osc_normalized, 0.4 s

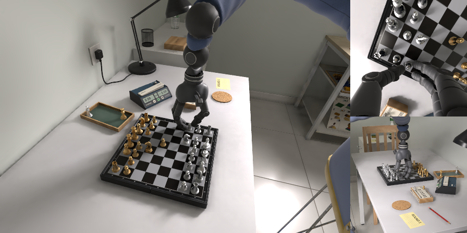R 586 -231 47, -1 0 -100, 87 50 0, 16, tips 0 -20 176, 15 18 178, -15 19 178. Camera 442 338 532, 26 -74 -62, -93 -36 4

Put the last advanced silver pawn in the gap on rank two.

[0.000, 0.000, 0.000, 0.000, 0.000, 0.000, 0.86, 0.000, 0.025, 0.005, 0.000, -0.025, 0.003, 0.000, 0.000, 0.000]
